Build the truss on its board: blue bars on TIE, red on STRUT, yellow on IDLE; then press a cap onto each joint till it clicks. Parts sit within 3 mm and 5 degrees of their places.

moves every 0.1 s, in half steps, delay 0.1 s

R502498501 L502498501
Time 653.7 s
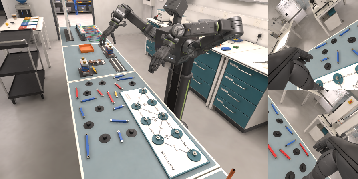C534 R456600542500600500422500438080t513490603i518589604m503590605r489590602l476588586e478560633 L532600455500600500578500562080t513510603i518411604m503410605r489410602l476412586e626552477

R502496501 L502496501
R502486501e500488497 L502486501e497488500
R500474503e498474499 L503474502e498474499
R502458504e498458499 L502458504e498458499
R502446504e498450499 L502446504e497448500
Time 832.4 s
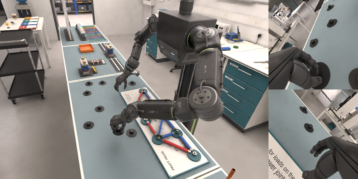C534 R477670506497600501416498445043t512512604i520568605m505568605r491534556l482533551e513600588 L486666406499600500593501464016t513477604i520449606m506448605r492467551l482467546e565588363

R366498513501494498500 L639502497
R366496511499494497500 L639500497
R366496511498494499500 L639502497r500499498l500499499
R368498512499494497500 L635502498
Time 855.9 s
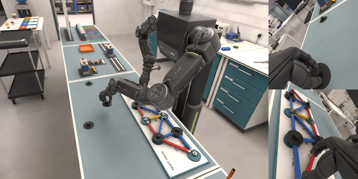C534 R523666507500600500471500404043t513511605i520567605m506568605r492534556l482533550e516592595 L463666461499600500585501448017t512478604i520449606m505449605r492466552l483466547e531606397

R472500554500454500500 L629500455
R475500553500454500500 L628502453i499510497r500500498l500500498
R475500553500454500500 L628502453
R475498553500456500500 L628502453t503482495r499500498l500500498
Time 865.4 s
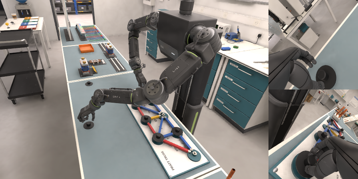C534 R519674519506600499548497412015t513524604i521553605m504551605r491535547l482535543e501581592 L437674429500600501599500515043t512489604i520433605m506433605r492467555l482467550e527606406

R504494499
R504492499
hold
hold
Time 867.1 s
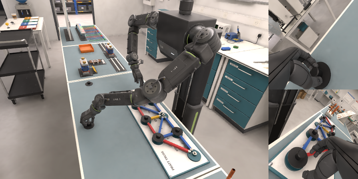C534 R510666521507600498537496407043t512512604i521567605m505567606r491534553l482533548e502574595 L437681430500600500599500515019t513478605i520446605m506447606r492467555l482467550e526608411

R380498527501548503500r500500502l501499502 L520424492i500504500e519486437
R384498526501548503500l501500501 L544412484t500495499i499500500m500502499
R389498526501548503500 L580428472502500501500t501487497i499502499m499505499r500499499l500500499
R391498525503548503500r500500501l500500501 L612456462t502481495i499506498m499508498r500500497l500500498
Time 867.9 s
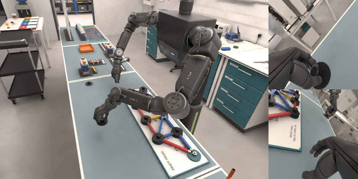C534 R472666530503600497484498401043t512511604i520567605m505567606r491534555l482533550e502569596 L459665422499600500599501515016t513477604i520447605m505448605r492466553l483467548e546608385

R393500525501548503500 L638502454r500500498l500500498
R396500524503548503500 L638502454503500499500
R394500523503548503500 L638500454r500500498l500500498
R393500525503550503500 L636500453
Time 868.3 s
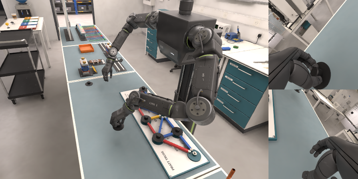C534 R451666535502600497454498411043t512511604i520567605m505567606r491534555l482533550e500571594 L485666413499600500599501515017t513477604i520447605m506448605r492466550l482467545e565605373

R389498526504550501500 L637500451
R386498527504548501500 L636502453t500482495r499499498l500499499
R382500527504548501500e457520461 L636502453
R379504529504548501500e451524453 L636502453502500501500
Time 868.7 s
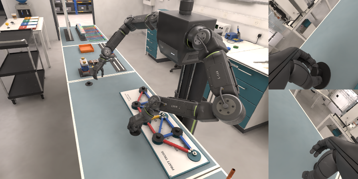C534 R431665540501600498430500428043t512511604i520567605m505567606r491534556l482533550e495574590 L508666405499600501599501515017t513477604i520447605m506448605r492466548l482466544e585595366

R389516526504544501500 L636500453
R407532522504536501500 L635500455r500499499l500499499
R440542514504526501500 L635500455
R469544510501516503500 L635500455
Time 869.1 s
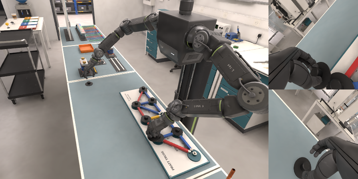C534 R413669544501600499415501448043t512511604i520567605m505567606r491534556l482533550e487579582 L531666397498600502599502515017t512477605i520448605m506448605r491465547l482465543e601580362

R490530505501508503500 L635502455
R499516502 L635500455503500499500
L635500455
L633502455
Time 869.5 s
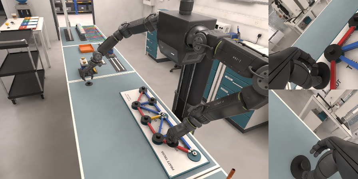C534 R410674545500600500412500452043t512511604i520567605m505567606r491534556l482533550e485584577 L554666389498600502599501515017t512477605i520448605m506448605r492465547l482465543e607563361

L622506461
L606510466
L576518477
L548526485
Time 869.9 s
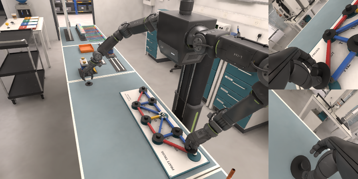C534 R410674545500600500412500452043t512511604i520567605m505567606r491534556l482533550e485584577 L574667382498600503599501515017t512477605i520448605m506448605r492465547l482465543e608554361

L521522495
L507512498500500500500
hold
hold
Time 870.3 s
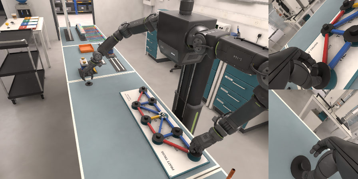C534 R410674544500600500412500452043t512511604i520567605m505567606r491534556l482533550e485584577 L578670381498600503599501515017t512477605i520448605m506448605r492465547l482465543e609556361

Lm499510495r500499500
hold
hold
hold
R501498503
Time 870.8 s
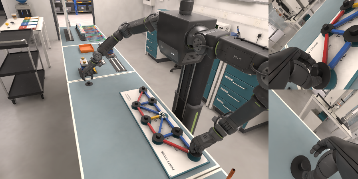C534 R410674544500600500412500452043t512511604i520567605m505567606r491534556l482533550e485584577 L578670381499600503599501515017t512477605i519448605m505448605r492464547l482465543e609556361

hold
hold
hold
L501500503493500502500
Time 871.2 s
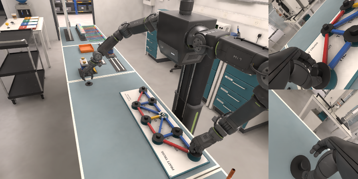C534 R410674545500600500412500452043t512511604i520567605m505567606r491534556l482533550e485584577 L578670381499600503599501515017t512477605i519448605m505448605r492464547l482465543e609556361

L501500503489500502500
hold
L503502503
L503504503498500499500
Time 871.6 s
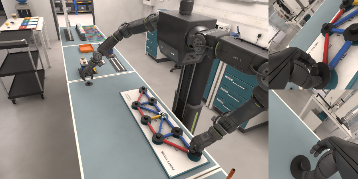C534 R410674545500600500412500452043t512511604i520567605m505567606r491534556l482533550e485584577 L578670381498600498599503515017t512477605i519448605m505448605r492464547l482465543e609557361

L502506501
L502510501
L500516500
L502522501
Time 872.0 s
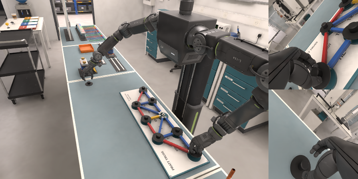C534 R410674545500600500412500452043t512511604i520567605m505567606r491534556l482533550e485584577 L578672381498600498599502515017t512477605i519448605m505448605r492464547l482465543e609558361

L502524501
L502524501
L502522501
L503522499t502481494m500508498
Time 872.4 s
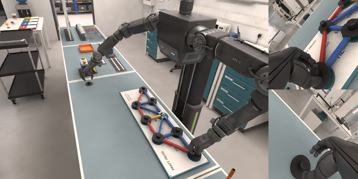C534 R410674545500600500412500452043t512511604i520567605m505567606r491534556l482533550e485584577 L578674381498600497599502515016t512477605i519448605m505448604r492464547l482465543e609561362

L503520499
L503514499
L503506499
L503498499
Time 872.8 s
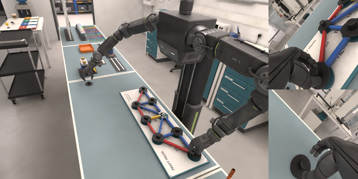C534 R410674545500600500412500452043t512511604i520567605m505567606r491534556l482533550e485584577 L578674382499600497599502515016t512477604i519448605m505448605r492464547l482465543e609561362

L503492499
L503492499
hold
hold
hold
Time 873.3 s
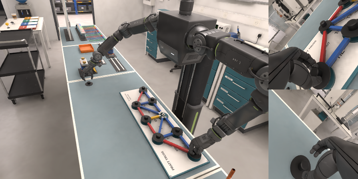C534 R410674545500600500412500452043t512511604i520567605m505567606r491534556l482533550e485584577 L578674381498600498599502515017t513477604i520447605m505447606r492464547l482465543e609561361

R504518501t500505500i500495500m500494499 Lt500491498i499505499m500505498
R504536501 L500498500t500501500i500501500m500501500
R504546501t500505500m500495500 Li500499500m500499500
R503542503t500504500i499496500m500496500 Lt500501500i500498500m500498500
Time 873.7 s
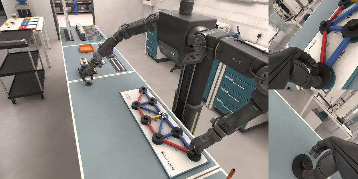C534 R410677545500600500412500452035t512515604i520563605m505562605r491534556l482533550e485586576 L578674381498600497599502515019t513478605i520447606m505447606r492464547l482465543e609561361

R503526503t500504500i500496500m500496500 L502498501t500501500i500497500m500497500
Rt500504500i500496500m500495500 L502494501t500502500i500497500m500497500
Rt500504500i500496500m500495500 L499480502t500508500i500492500m500491500r500500502l500502502
Rt500504500i500496500m500496500 L493466502t500511500i500489500m500488500r500501503l501502503
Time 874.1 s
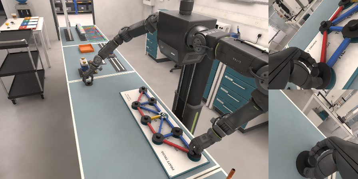C534 R411681545500600500412500452026t513519604i520558605m505557605r491534556l482533550e485591573 L578673381498600497599502515024t513480605i520443606m505444606r492464547l482465543e609560361

Rt500504500i500496500m500495500 L464460504503496499500t500507500r500502506l501502505
R500496500t500504500i500496500m500495500 L434462506503494499500m500495500
R500478500500498500500t500499500i500496500m500495500 L416474510503494497500m500499499r500500503
R503454499500496500500t500501500i499500500m500499500 L417486511503496499500r500500502l500500501
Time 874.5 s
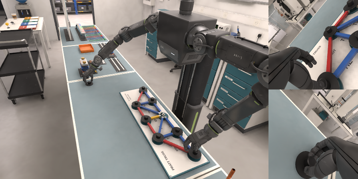C534 R411681545500600500412500452019t513522605i520554605m505553606r491534556l482533550e485591573 L571667382499600498598501517043t513489605i520433606m505433606r492466553l482467548e608555361

R516424491500488500500t501509498i499498499m500497498r500500499l500500499 L435496510503498499500r500500502l500500502
R538410478500480500500t501517495i499496498m500495497r500500497l501500498 L455498507502498501500
R569426457500474500500t502520494i499493498m500492496e520436552 L475498504
R595454438498470499500i499492498l501500498e521452542 Lr500500501
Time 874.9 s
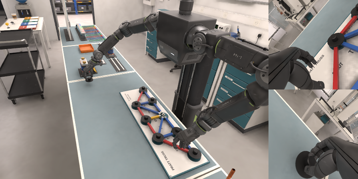C534 R412671544500600500415500447018t513523604i520554605m505552605r491534555l482533550e486583580 L560666383500600500598500519043t513489605i520433606m505433605r492466554l482467549e608557361

R611480427498468499500t501517495i499491498r500500498l501500498
R617494423498466499500m500491496r500500498
R618498421498466499500r500500498l500500498
R618500421499464497500
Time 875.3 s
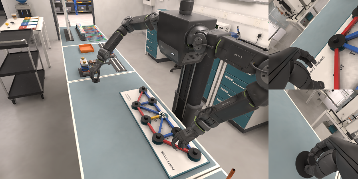C534 R431666531499600500428500431016t513524604i520554605m506552605r492534552l483533547e490576586 L559666383500600500598500519043t513489605i520433606m505433605r492466555l482467550e608557361

R620500422499464497500r500500498l500500498
R620500422499462497500
R620500422499462497500
R618500421498460499500r500501498l500501498
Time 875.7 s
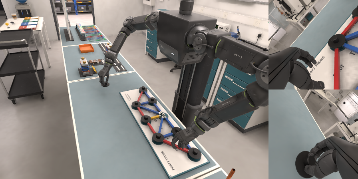C534 R451666518500600500444500417017t513524604i520554605m506552605r492534550l482533545e493577588 L559666383500600500598500519043t513489605i520433606m505433605r492466555l482467550e608557361

R618500421498460499500
R616500421498460499500
R617500423499460497500
R616500425499462497500
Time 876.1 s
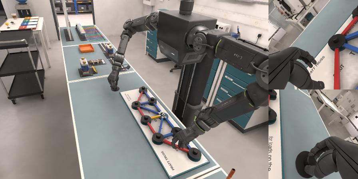C534 R471666504500600500465500406017t513524604i520554605m506552605r492535548l482534543e494581587 L559666383500600500598500519043t513489605i520433606m505433605r492466555l482467550e608557361

R614500426499462497500r500501499l500501500e484540467
R614498424498462499500e481544459
R614498424498460499500
R614498424501460498500
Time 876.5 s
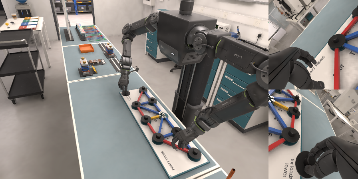C534 R490666491501600499487499401017t513524604i520554605m506552605r492535547l482535543e491588582 L559666383500600500598500519043t513489605i520433606m505433605r492466555l482467550e608557361

R614500426501462498500
R614500426501462498500
R614498426498464499500
R614498424498464499500
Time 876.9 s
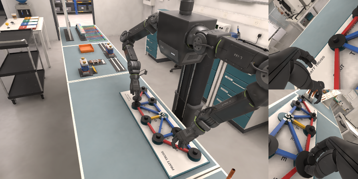C534 R510666477502600500511500401017t513524604i520554605m506552605r492535547l482535543e488598571 L559666383500600500598500519043t513489605i520433606m505433605r492466555l482467550e608557361

R614498424498466499500
R614498426499466497500
R614498426501468498500e507556386
R611500427501470498500e514550384
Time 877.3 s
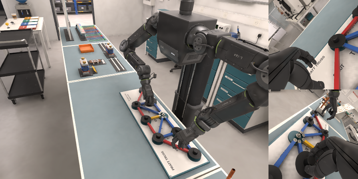C534 R527666466502600500528499404017t513524604i520554605m506552605r492535547l482535543e488610555 L559666383500600500598500519043t513489605i520433606m505433605r492466555l482467550e608557361

R603504433500474500500e520542390
R588510445498478499500e527536408
R562518463498484499500
R537524479498490499500
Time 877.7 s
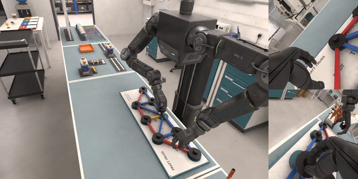C534 R547667452502600501545500411017t513524604i520554605m506552605r492535547l482535543e491618535 L559666383500600500598500519043t513489605i520433606m505433605r492466555l482467550e608557361

R518520492
hold
hold
hold
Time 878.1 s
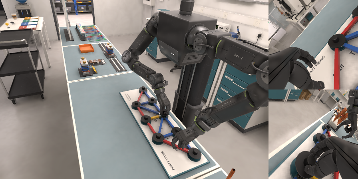C534 R550670450502600500548499412017t513524604i520554605m506552605r492535547l482535543e494620531 L559666383500600500598500519043t513489605i520433606m505433605r492466555l482467550e608557361

hold
hold
R499500504
L501500504
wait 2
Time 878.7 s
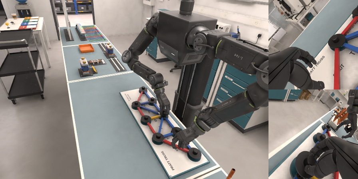C534 R550670450503600500548499412017t513524604i520554605m506552605r492535547l482535543e494620531 L559666383500600500598500519043t513489605i520433606m505433605r492466555l482467550e608557361

hold
R497500503
R495500502498500499500
R495500502
hold
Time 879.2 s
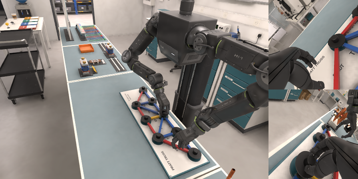C534 R549671450503600500548499412017t513524604i520554605m506552605r492535547l482535543e494620531 L559666383500600500598500519043t513489605i520433606m505433605r492466555l482467550e608557361

R499502502
R501506503
R501512503
R501516503
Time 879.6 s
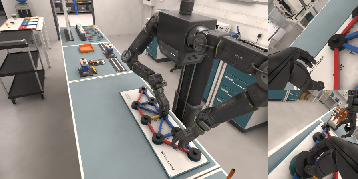C534 R549671450503600500548498412017t513524604i520554605m506552605r492535547l482535543e494620532 L559666383500600500598500519043t513489605i520433606m505433605r492466555l482467550e608557361

R501520503
R501524504
R501524504
R501524504
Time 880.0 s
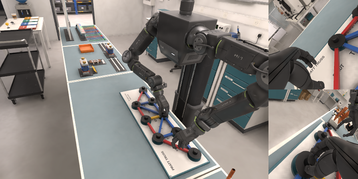C534 R549674450503600499548498412016t513524604i520554605m506552605r492535547l482535543e494620532 L559666383500600500598500519043t513489605i520433606m505433605r492466555l482467550e608557361

hold
hold
R501512504
R501506504
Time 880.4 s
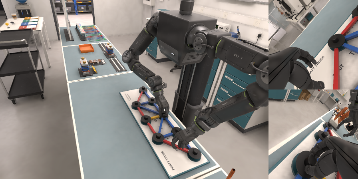C534 R549674450503600499548498412016t513524604i520553605m506552605r492535547l482535543e495620532 L559666383500600500598500519043t513489605i520433606m505433605r492466555l482467550e608557361

R501498504
R501492504
R501492504
hold
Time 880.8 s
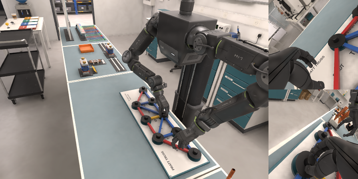C534 R549674450503600500548499412016t513524604i520554605m506553605r492535547l482535543e494620532 L559666383500600500598500519043t513489605i520433606m505433605r492466555l482467550e608557361

hold
Rt501512496i499493498m499493497r500501500 L511486498t500503500i500497500m500497500
R501498503t500504499i499498499m500497499r500501500 L524472492t500508500i500492500m500492500
Rt500499500i500501500m500501500r500499500 L541454481t500511500i500489500m500489500e506434506
Rt500499500i500501500r500499500 L554442475
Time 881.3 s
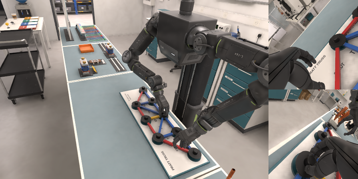C534 R549674450503600500548498412018t513524604i520555606m505553605r492536547l482535543e494620532 L561663382500600500598500519052t512493605i520428606m505428605r492466555l482467550e608555361

Rt500498500i500502500m500502500 L557438472
R501494503t500498500i500502500m500502500 L554442475
R501476504t500494500i500506500m500507500r500500501l500500501 L539454480
R499456508t500489500i500510500m500512499r500498502l500499503 L528468487
